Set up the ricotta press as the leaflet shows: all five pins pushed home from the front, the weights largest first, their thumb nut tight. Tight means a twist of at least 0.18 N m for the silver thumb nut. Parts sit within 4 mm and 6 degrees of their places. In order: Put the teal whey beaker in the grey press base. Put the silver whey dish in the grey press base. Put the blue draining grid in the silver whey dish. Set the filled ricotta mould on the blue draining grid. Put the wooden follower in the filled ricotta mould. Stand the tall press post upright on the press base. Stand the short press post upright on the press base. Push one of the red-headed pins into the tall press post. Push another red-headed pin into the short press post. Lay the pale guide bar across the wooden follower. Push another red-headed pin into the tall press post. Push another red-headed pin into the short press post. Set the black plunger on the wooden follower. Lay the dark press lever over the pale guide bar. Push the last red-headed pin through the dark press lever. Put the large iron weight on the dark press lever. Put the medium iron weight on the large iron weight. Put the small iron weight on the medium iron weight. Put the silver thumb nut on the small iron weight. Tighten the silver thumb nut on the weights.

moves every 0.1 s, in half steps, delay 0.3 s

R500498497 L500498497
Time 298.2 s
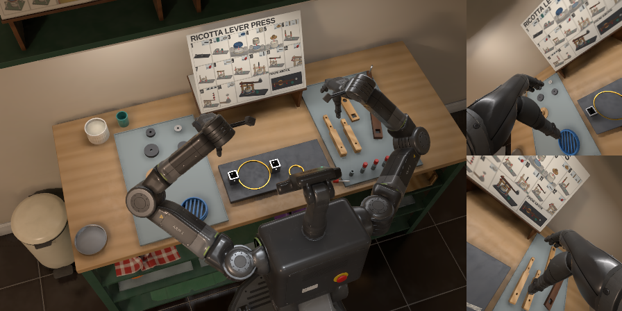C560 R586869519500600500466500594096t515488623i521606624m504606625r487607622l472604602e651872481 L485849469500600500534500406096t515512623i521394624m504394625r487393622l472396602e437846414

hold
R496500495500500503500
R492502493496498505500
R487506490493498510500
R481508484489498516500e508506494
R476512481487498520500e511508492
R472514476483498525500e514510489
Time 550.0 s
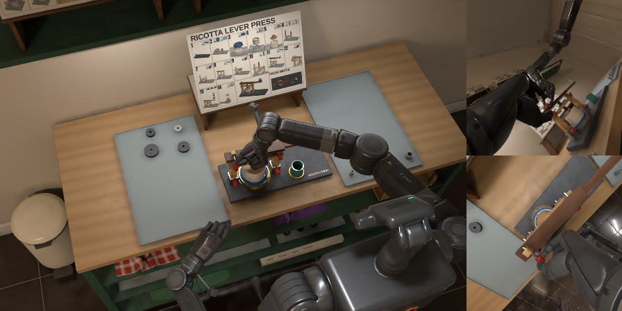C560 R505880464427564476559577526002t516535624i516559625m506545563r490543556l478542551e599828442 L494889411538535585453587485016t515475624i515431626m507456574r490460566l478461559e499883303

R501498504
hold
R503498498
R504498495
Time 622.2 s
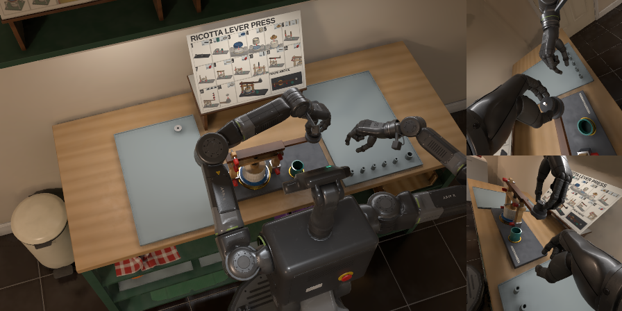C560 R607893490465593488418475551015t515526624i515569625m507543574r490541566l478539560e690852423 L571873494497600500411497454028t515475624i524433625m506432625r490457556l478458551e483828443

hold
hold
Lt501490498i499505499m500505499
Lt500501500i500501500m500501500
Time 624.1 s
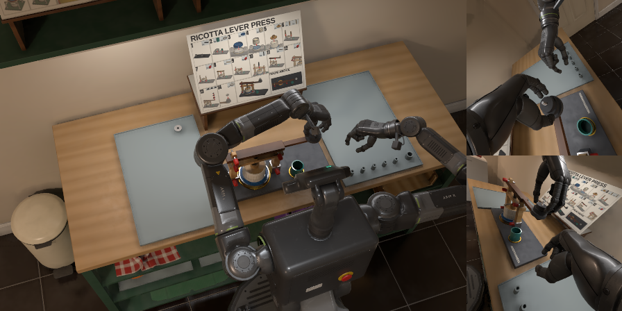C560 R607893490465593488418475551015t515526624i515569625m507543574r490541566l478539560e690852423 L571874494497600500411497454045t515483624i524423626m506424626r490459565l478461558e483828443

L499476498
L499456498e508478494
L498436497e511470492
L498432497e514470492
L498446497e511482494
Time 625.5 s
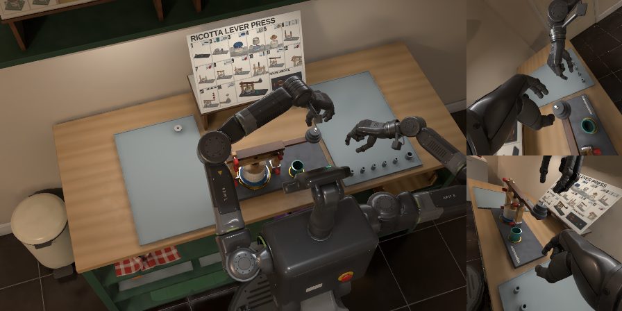C560 R607893490465593488418475551015t515526624i515569625m507543574r490541566l478539560e691852423 L571859494497600500411498454045t515483624i524423626m506424626r490459566l478461559e485821441

R498470497e500448503 L497472500500498500500e543560518
R499488498e498468504 L498490501e540556513
R498500501497500500500
R498498501
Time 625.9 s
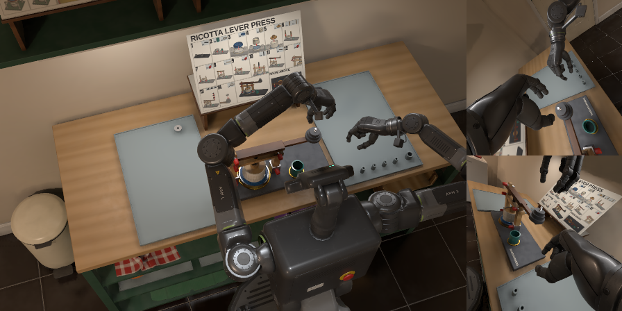C560 R607888490464593489418474551015t515526624i515569625m507543574r490541566l478539560e691842423 L571854493498600500411499455045t515483624i524423626m506424626r490459566l478461559e488834446

hold
L498498497
hold
L486500495500496500500
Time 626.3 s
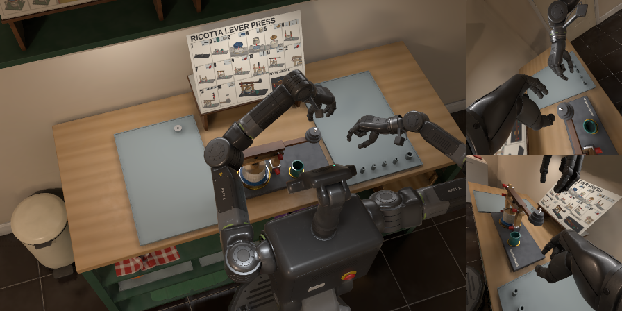C560 R607886490464593488418475551015t515526624i515569625m507543574r490541566l478539560e690838423 L571852494498600500411498454045t515483624i524423626m506424626r490459566l478461559e493841447

L472502493500490500500e467490492
L443508490500482500500e428476481
L416510488500474500500e411478474
L394512489499466498500e403496467
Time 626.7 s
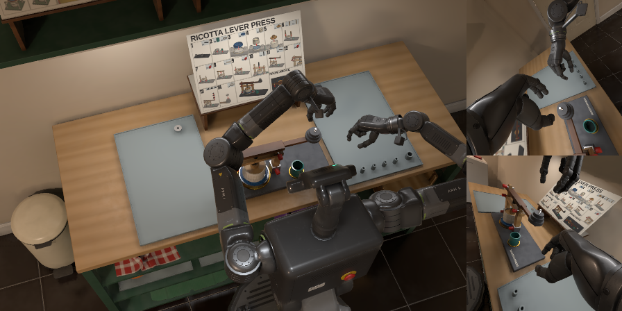C560 R607886490464593488418475551015t515526624i515569625m507543574r490541566l478539560e690838423 L571852494498600500411498454045t515483624i524423626m506424626r490459566l478461559e492841447

L388512494499464498500
L386510500500464500500
L386508507500464500500e430522462
L385504513500464500500
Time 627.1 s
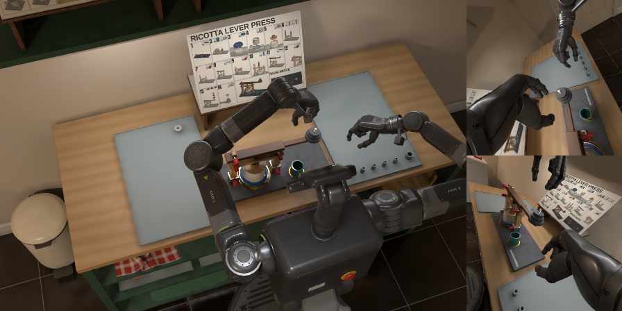C560 R607886490464593488418475551015t515526624i515569625m507543574r490541566l478539560e690839423 L555854492498600500421498439045t515483624i524423626m506424626r490459566l478461559e475839442

L386502517500466500500
L387502522500466500500
L389502525500466500500
L387504529501466502500
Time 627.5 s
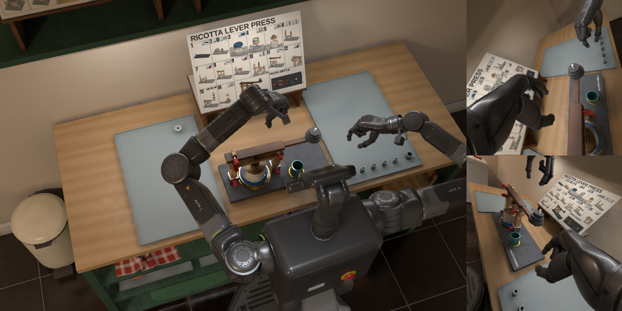C560 R607886490464593488418475551015t515526624i515569625m507543574r490541566l478539560e690838423 L532856493499600500439499421045t515483624i524423626m506424626r490459566l478461559e460842434

L389510532501468502500
L392518536500470500500
L395528536500470500500
L397538536500472500500
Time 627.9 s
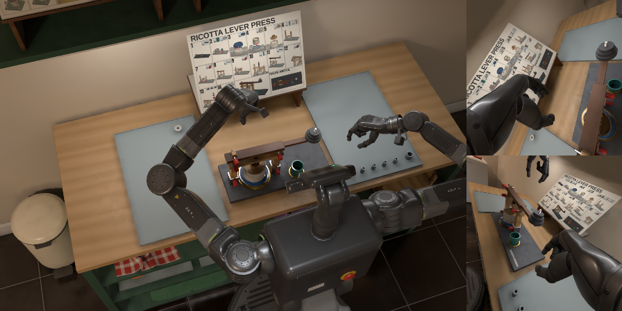C560 R607886490464593488418475551015t515526624i515569625m507543574r490541566l478539560e690838423 L510857498499600500459499409045t515483624i524423626m506424626r490459566l478461559e450844426

L403546537501472502500e483516480
L409556538501474502500e488518487
L415562540503476500500e492524489
L420572540502480499500
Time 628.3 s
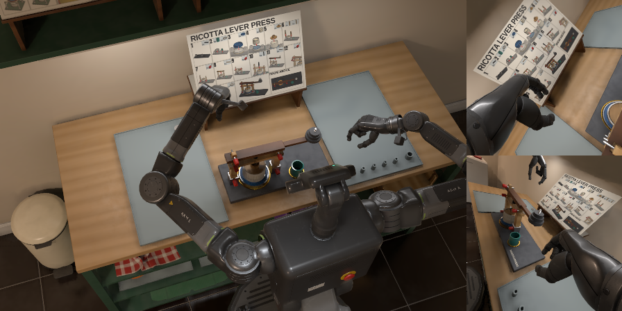C560 R607886490464593488418475551015t515526624i515569625m507543574r490541566l478539560e690838423 L488862506500600499479499402045t515483624i524423626m506424626r490459566l478461559e445847422

L429578538500482500500
L433584537500482500500
L437586539503484500500
L439588538503484500500
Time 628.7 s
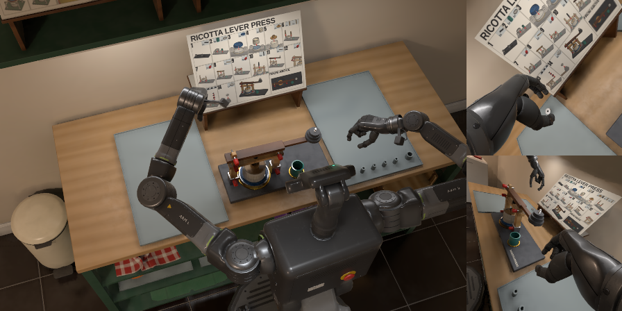C560 R607886490464593488418475551015t515526624i515569625m507543574r490541566l478539560e690838423 L473873513500600500494500400045t515483624i524423626m506424626r490459566l478461559e444851420

L442586536501484502500
L446584535501486502500
L453582530503488500500
L467574522503492500500
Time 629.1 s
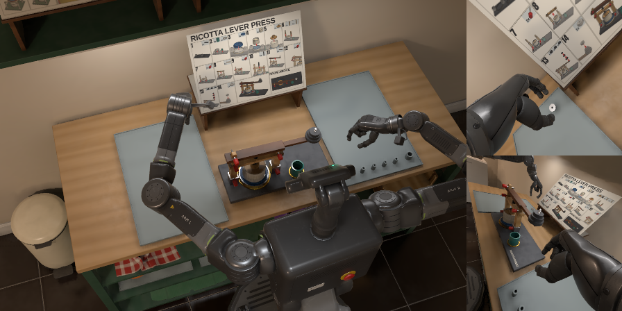C560 R607886490464593488418475551015t515526624i515569625m507543574r490541566l478539560e690838423 L458893522500600499507499400045t515483624i524423626m506424626r490459566l478461559e446858422

L480564513501494502500
L491550504e513514508
L496532501
L499514498502500499500
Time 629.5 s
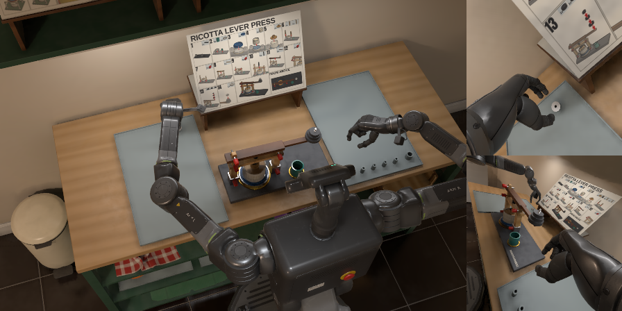C560 R607886490464593488418475551015t515526624i515569625m507543574r490541566l478539560e690838423 L448910528500600500516500401045t515483624i524423626m506424626r490459566l478461559e452864426

hold
hold
hold
L499506498
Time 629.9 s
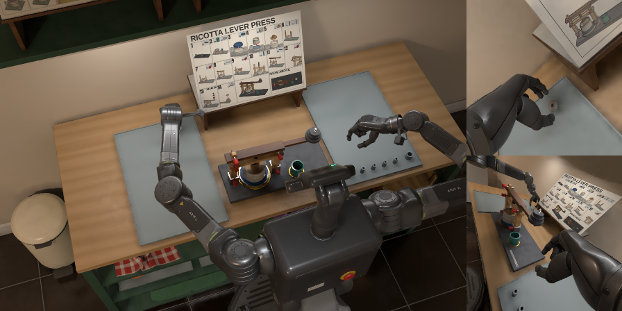C560 R607886490464593488418475551015t515526624i515569625m507543574r490541566l478539560e690838423 L447917529500600500517500401045t515483624i524423626m506424626r490459566l478461559e454867427

L500516497
L500524497
L500526497
L499524498
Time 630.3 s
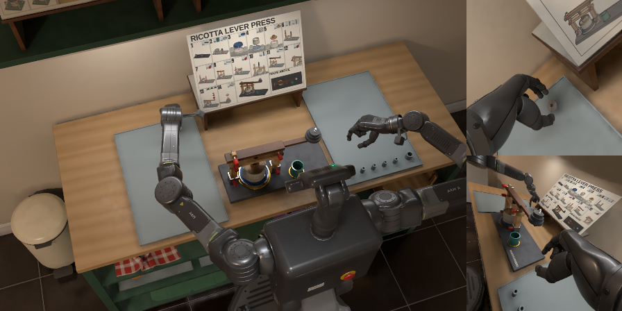C560 R607886490464593488418475551015t515526624i515569625m507543574r490541566l478539560e690838423 L447919529500600500517500401045t515483624i524423626m506424626r490459566l478461559e454867427

L499518498
hold
L500500497
hold
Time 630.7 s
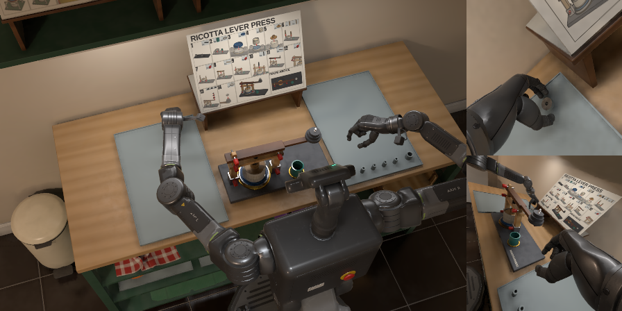C560 R607886490464593488418475551015t515526624i515569625m507543574r490541566l478539560e690838423 L447923529500600500517500401045t515483624i524423626m506424626r490459566l478461559e456869427

hold
hold
Lt500495500i500506499m500506499
hold
